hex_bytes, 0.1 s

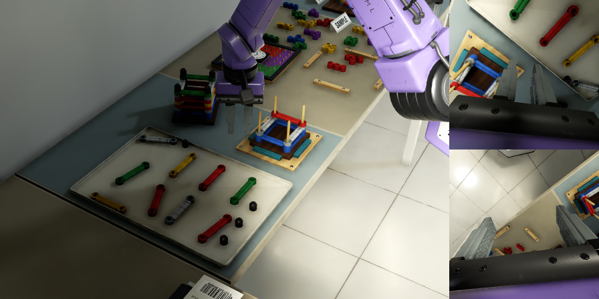R 388 581 1132, 0 100 0, -88 0 -48, 94. L 31 737 1017, 1 100 0, -100 1 6, 24. Base. Camera 1622, 0 62 79, 100 0 0

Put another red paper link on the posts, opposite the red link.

8008008008008008000008C585D8AA7F97F896DBD8800800800
